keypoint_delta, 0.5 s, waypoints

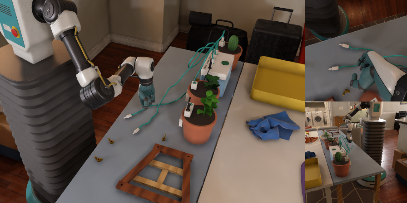R -12 974 1119, 16 74 -66, -11 68 73, 14, tips 18 26 106, 18 68 107, 7 43 74, -10 40 66, -22 39 60. Base. Camera 1844, 1 63 77, 100 -2 0

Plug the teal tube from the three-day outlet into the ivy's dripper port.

R508495473480518514453503502t500500500i500500500m500500500r500500501l501500499 B500500500
